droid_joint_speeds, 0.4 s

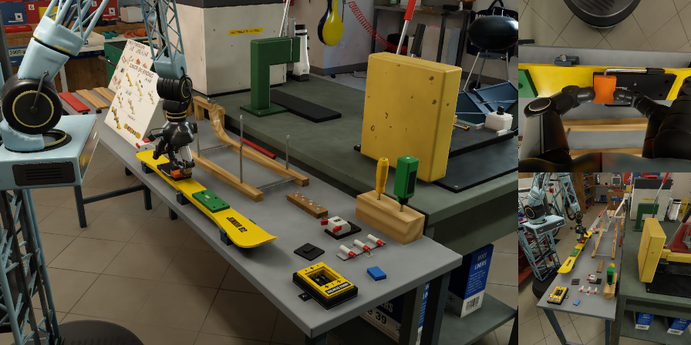R joints -17 29 14 140 -28 12 -57, 413 210 72, -1 2 -100, -40 91 2, 28, tips 0 -27 158, 30 126 156, 0 24 161, -30 125 157. Torso joints 554. Base. Camera 432 -1310 722, 14 91 -40, 99 -16 0

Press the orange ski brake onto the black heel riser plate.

[-0.03, 0.02, -0.03, 0.00, -0.01, -0.02, 0.02, 0.92, 0.000, -0.003, 0.000, 0.000, 0.000, 0.000, 0.000, 0.005, 0.002, 0.000, 0.000, 0.000, 0.000, 0.000, 0.000, 0.000]
